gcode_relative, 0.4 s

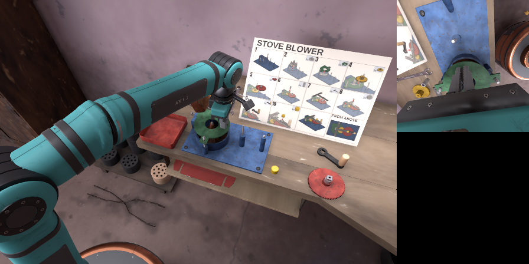R 714 -43 901, 0 -1 -100, -96 -29 0, 5. Camera 235 -382 1583, 45 44 -77, 63 -78 -7

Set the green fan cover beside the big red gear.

G91 G1 X17.3 Y-45.3 Z37.8 A0.0 B0.0 C0.0 S0.0
